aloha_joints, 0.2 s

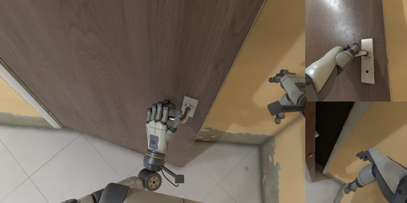R joints 51 71 -38 126 -117 79 -134, 432 -231 1104, 3 6 -100, 100 4 3, 96, tips 15 -12 123, 21 106 124, 4 106 125, -13 107 122, -28 104 102. L joints 4 30 -62 99 -105 -59 155, 419 30 976, 84 -48 -24, -44 -36 -82, 0, tips 64 -96 80, 23 -80 105, 4 -84 111, -13 -78 105, -32 -67 90. Torso joints 662. Camera 90 76 1886, 37 3 -93, 8 -100 0
[0.063, 0.529, -1.080, 1.722, -1.827, -1.034, 2.702, 0.00, 0.064, -0.096, 0.080, 0.023, -0.080, 0.105, 0.004, -0.084, 0.111, -0.013, -0.078, 0.105, -0.032, -0.067, 0.090, 0.887, 1.245, -0.662, 2.205, -2.039, 1.372, -2.334, 1.00, 0.015, -0.012, 0.123, 0.021, 0.106, 0.124, 0.004, 0.106, 0.125, -0.013, 0.107, 0.122, -0.028, 0.104, 0.102, 0.662]

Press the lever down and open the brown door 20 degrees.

[0.017, 0.620, -1.114, 1.764, -1.931, -1.101, 2.718, 0.00, 0.064, -0.096, 0.079, 0.023, -0.081, 0.106, 0.004, -0.084, 0.111, -0.013, -0.078, 0.105, -0.033, -0.067, 0.090, 0.888, 1.243, -0.663, 2.203, -2.040, 1.374, -2.334, 1.00, 0.015, -0.012, 0.123, 0.021, 0.106, 0.124, 0.004, 0.106, 0.125, -0.013, 0.107, 0.122, -0.028, 0.104, 0.102, 0.662]
